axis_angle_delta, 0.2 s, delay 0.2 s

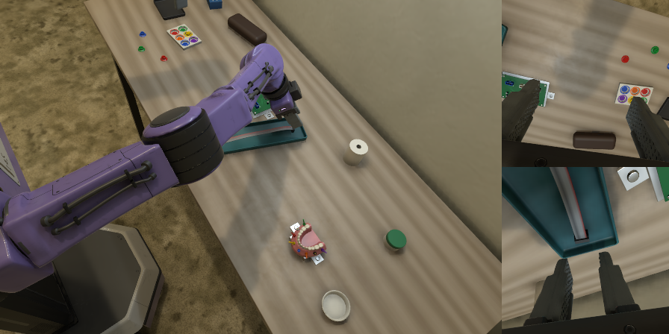R 729 -143 61, 46 -26 -85, 50 87 0, 31. L 561 175 285, 0 0 -100, 0 100 0, 94. Camera 255 -501 728, 36 38 -85, 81 -58 9

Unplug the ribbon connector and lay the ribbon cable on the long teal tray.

right position: -1.6 0.9 6.5; rotation: 0.07 0.99 0.15 0.4; gripper: 7.6
left position: 0.0 0.0 0.0
